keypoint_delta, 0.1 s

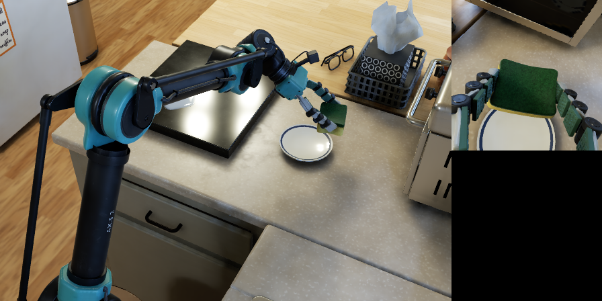R 265 935 1086, 76 62 -19, -24 0 -97, 77. Camera 1964, 0 70 71, 100 0 0

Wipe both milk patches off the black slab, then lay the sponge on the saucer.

R468498507489499528520499532
